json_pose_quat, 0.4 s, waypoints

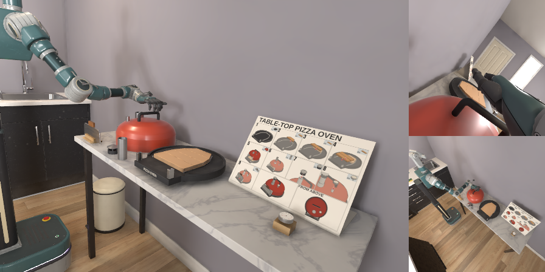R 559 -472 1032, 6 -58 -82, 4 -82 58, 0, tips 64 96 79, 23 80 105, 5 84 111, -14 79 106, -32 69 91. Base. Camera -204 -1534 1284, 72 65 -26, 69 -72 9
{"arm": {"position": [0.559, -0.472, 1.032], "rotation": [0.303, 0.953, 0.026, 0.021], "gripper": 0.000, "thumb": [0.064, 0.096, 0.079], "index": [0.023, 0.080, 0.105], "middle": [0.005, 0.084, 0.111], "ring": [-0.014, 0.079, 0.106], "little": [-0.032, 0.069, 0.091]}, "base": [0.000, 0.000, 0.000]}

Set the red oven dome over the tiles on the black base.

{"arm": {"position": [0.557, -0.464, 1.002], "thumb": [0.064, 0.096, 0.080], "ring": [-0.013, 0.079, 0.105]}}
